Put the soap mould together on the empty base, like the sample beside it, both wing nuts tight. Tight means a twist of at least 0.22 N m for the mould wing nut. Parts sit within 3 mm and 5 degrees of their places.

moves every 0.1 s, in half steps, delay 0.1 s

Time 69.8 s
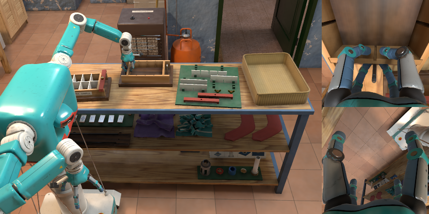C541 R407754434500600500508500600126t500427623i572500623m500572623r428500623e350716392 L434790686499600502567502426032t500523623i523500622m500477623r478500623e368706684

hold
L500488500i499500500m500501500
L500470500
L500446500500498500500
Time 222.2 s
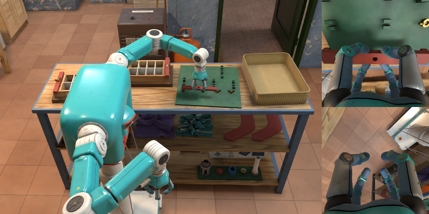C541 R480754428500600500508500600034t500476623i524500623m500524623r476500623e422716386 L539785627500600499582500558033t500523622i524500622m500477622r476500622e476726665

L457434566500552500500
L450460578502564500500
L447482584502568500500
L446494586500568500500
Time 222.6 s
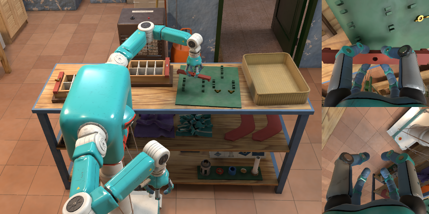C541 R480754428500600500508500600034t500476623i524500623m500524623r476500623e422716386 L531771640501600500597499525033t500523622i524500622m500477622r476500622e465717672

L446498586500568500500
L447498584500570500500
L447498584500570500500
L449496584500568500500
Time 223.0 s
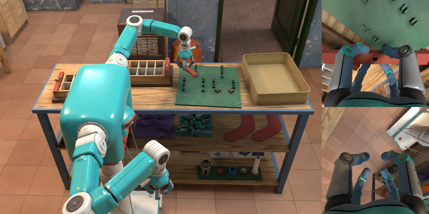C541 R480754428500600500508500600034t500476623i524500623m500524623r476500623e422716386 L520770659501600500597499474033t500523622i524500622m500477622r476500622e449710677

L449496582500566500500
L456498570500558500500
L467498550500542500500
L481498528500526500500
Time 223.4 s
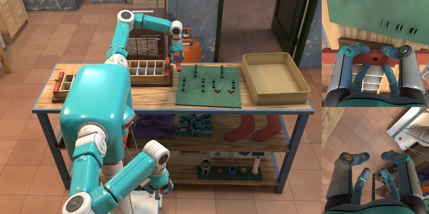C541 R480754428500600500508500600034t500476623i524500623m500524623r476500623e422716386 L509770677502600499574498433033t500523622i524500622m500477622r476500622e437702677

L493496513
hold
hold
L498498500
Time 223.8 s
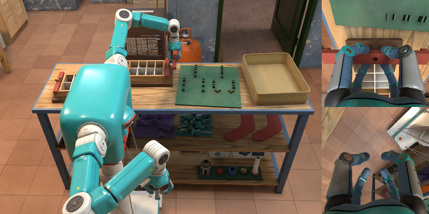C541 R480754428500600500508500600034t500476623i524500623m500524623r476500623e422716386 L507770681502600499566498425033t500523622i524500622m500477622r476500622e435701677

B498500501
L498498500 B490500501
B478500501
B467500501
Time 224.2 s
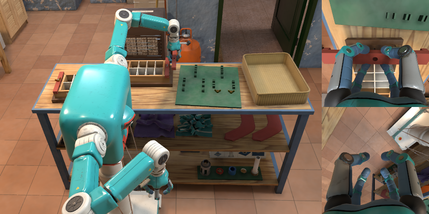C541 R479754428499600500508500600034t500476623i524500623m500524623r476500623e420716386 L506771681501600499566499425033t500523622i524500622m500477622r476500622e433701677

B458500502
B449500502
B442499503
B437499503
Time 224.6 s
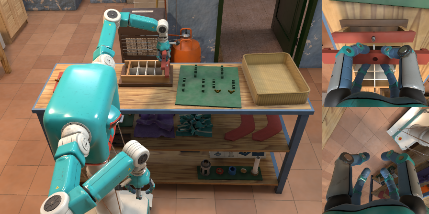C541 R457754430499600500508500600034t500476623i524500623m500524623r476500623e396716388 L485771682501600499566499425033t500523622i524500622m500477622r476500622e409701679

B435499502
B434500502
B436499502
B441499502
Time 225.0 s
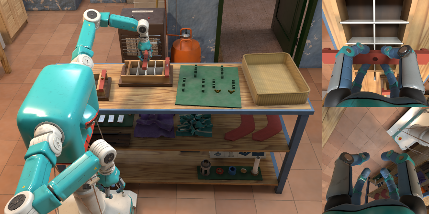C541 R432754432500600500508500600034t500476623i524500623m500524623r476500623e375716390 L459770684502600499566498425033t500523622i524500622m500477622r476500622e387701680

B447500501
B454500500
B464500500
B476500500
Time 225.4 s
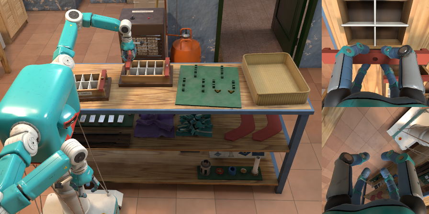C541 R409754433500600500508500600034t500476623i524500623m500524623r476500623e353716391 L435770686502600499567498425033t500523622i524500622m500477622r476500622e363701682

B487500500
hold
hold
L500500500
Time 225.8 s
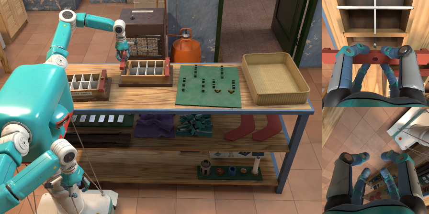C541 R403754434500600500508500600034t500476623i524500623m500524623r476500623e346716392 L428770686502600499567498425033t500523622i524500622m500477622r476500622e356701682

L500512500
L500528500501500502500
L502534500
L502530500502500500500
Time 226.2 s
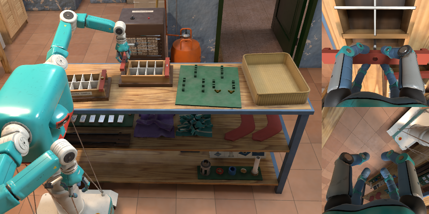C541 R403754434500600500508500600034t500476623i524500623m500524623r476500623e346716392 L428774686501600500567499426033t500523622i524500622m500477622r476500622e358702683

L498516501
hold
hold
hold
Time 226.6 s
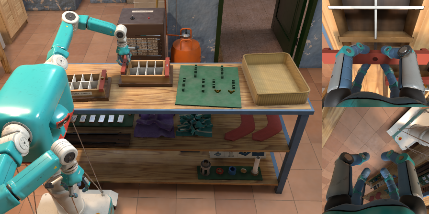C541 R403754434500600500508500600034t500476623i524500623m500524623r476500623e346716392 L428778687501600500567500426033t500523622i524500622m500477622r476500622e359703683

L500502500
L498508500
L498512500
L498514500
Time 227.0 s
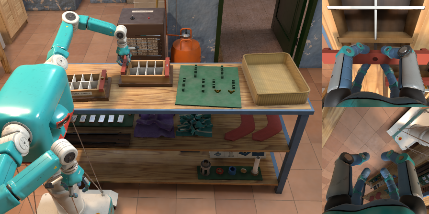C541 R403754434500600500508500600034t500476623i524500623m500524623r476500623e346716392 L428779687501600500567500426033t500523622i524500622m500477622r476500622e359703683

L500516500
L500518500
L500520500
L498522500
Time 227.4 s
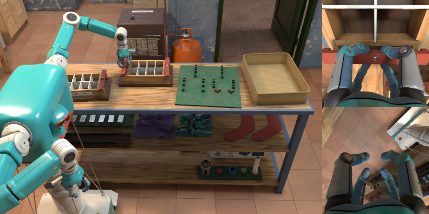C541 R403754434500600500508500600034t500476623i524500623m500524623r476500623e346716392 L429783687501600501567500426033t500523622i524500622m500477622r477500622e360705683

hold
L500500500
hold
hold
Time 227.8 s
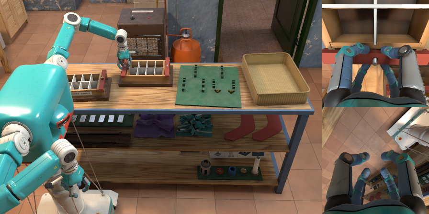C541 R403754434500600500508500600034t500476623i524500623m500524623r476500623e346716392 L428786686501600501567500426033t500523622i524500622m500477622r477500622e360706683

Lt500482492i473500486m500528485r526500486
Lt500494497i490500496m500510496r510500496
Lt500501500i501500500m500499500r499500500
Lt500502500i502500500m500498500r498500500
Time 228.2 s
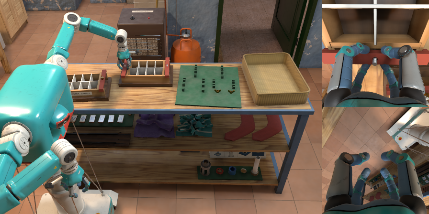C541 R403754434500600500508500600034t500476623i524500623m500524623r476500623e346716392 L428786686501600500567500426034t500524622i524500622m500477622r476500622e360706683

Lt500503500i503500500m500497500r497500500
Lt500504500i504500500m500497500r497500500
Lt500507501i507500501m500493500r494500500
L500500500t500508501i507500501m500493500r493500500
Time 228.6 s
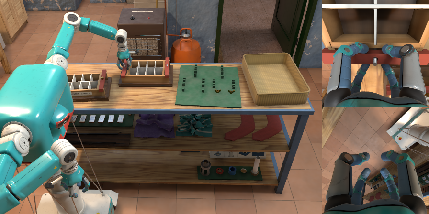C541 R403754434500600500508500600034t500476623i524500623m500524623r476500623e346716392 L428786686501600500567500426041t500527622i527500622m500472623r472500622e360706683

Lt500508501i507500501m500495500r495500500
Lt500507501i507500501m500498500r498500500
L500498500t500506501i506500501
L500482500t500501501i499500500m500503500r502500500
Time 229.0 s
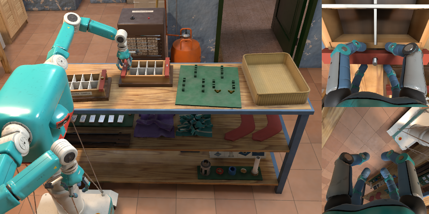C541 R403754434500600500508500600034t500476623i524500623m500524623r476500623e346716392 L428786686501600500567500426053t500533622i532500622m500467623r467500623e360706683

L500462500t500494499i491500498m500509498r508500498
L503440497500496500500t500487497i482500495m500516495r515500496
L511430490500490500500t500484495i480500493m500519493r519500493
L531444475500476500500t500503501i507500502m500493502r494500502
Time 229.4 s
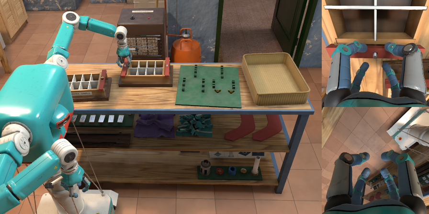C541 R403754434500600500508500600034t500476623i524500623m500524623r476500623e346716392 L429779686501600500568500426042t500530622i526500621m500475621r474500621e359703683

L551468459500460500500i513500504
L569488445500448500500
L577498437500440500500
L581500431500436500500
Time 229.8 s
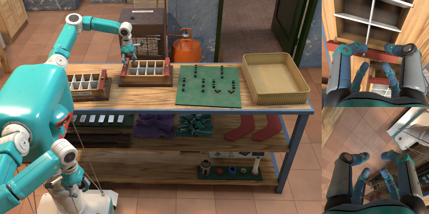C541 R403754434500600500508500600034t500476623i524500623m500524623r476500623e346716392 L441771676500600500588500452049t500532623i531500623m500469623r469500623e371712683

L581498431502436500500
L583498432500434500500e593534465
L580500433500434500500
L580500433500436498500
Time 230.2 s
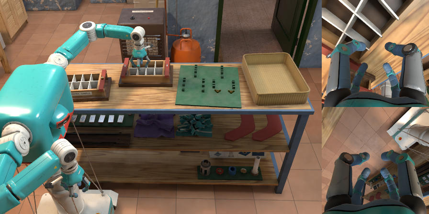C541 R403754434500600500508500600034t500476623i524500623m500524623r476500623e346716392 L457771663499600500600501492051t500532623i532500623m500468623r468500623e386718678

L580500433500436498500
L578498435500438498500
L572498439500442500500
L555498454500454500500
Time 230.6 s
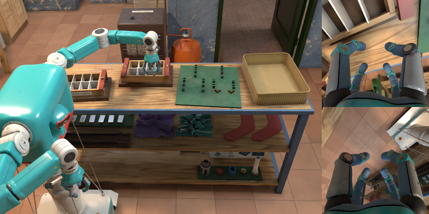C541 R403754434500600500508500600034t500476623i524500623m500524623r476500623e346716392 L474771648500600500592500539051t500532623i532500623m500468623r468500623e404723665

L537498468500470498500
L516498483500486498500
hold
hold
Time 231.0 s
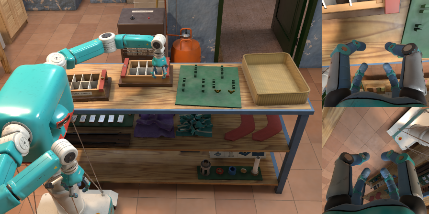C541 R403754434500600500508500600034t500476623i524500623m500524623r476500623e346716392 L483771640500600500580500560051t500532623i532500623m500468623r468500623e413724656

L498498501500500500500
hold
B502500500
B508500500
B517500500
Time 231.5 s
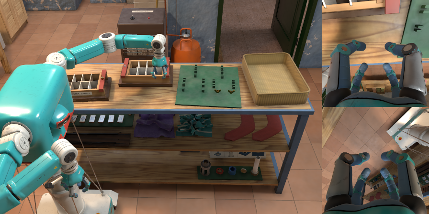C541 R403754434500600500508500600034t500476623i524500623m500524623r476500623e348716391 L484771640500600500580500560051t500532623i532500623m500468623r468500623e414724656

L504500501 B527500500
B535500499
B543500499
B551500499
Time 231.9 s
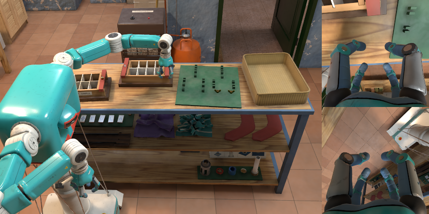C541 R414754433500600500508500600034t500476623i524500623m500524623r476500623e357716391 L495771640500600500580500560051t500532623i532500623m500468623r468500623e424724655

B557500499
B562500498
B566500498
B568500498
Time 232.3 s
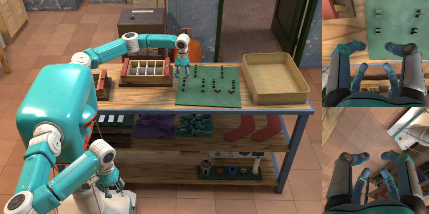C541 R442754431500600500508500600034t500476623i524500623m500524623r476500623e389716389 L523771638500600500580500560051t500532623i532500623m500468623r468500623e456724653

B569500498
B569499498
B567499499
B564499501
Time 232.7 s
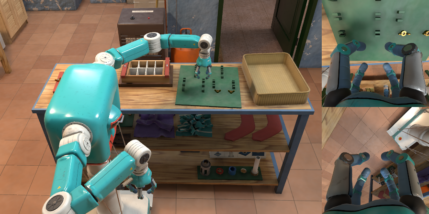C541 R468754429500600500508500600034t500476623i524500623m500524623r476500623e410716387 L550771635499600500580500560051t500532623i532500623m500468623r468500623e479724651

B559499502
B554499502
B547500502
B539500502
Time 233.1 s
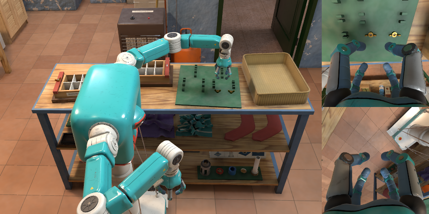C541 R496754427499600500509500600034t500476623i524500623m500524623r476500623e440716385 L579771632499600500580500559051t500532623i532500623m500468623r468500623e510724649

B531500502
B522500502
B512500502
hold
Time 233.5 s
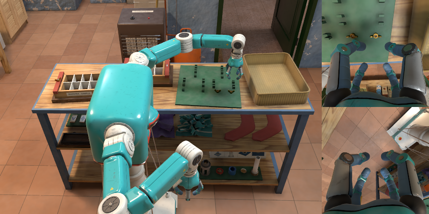C541 R507754426499600500509500600034t500476623i524500623m500524623r476500623e450716384 L590771632499600500580501560051t500532623i532500623m500468623r468500623e519724648

hold
hold
hold
hold
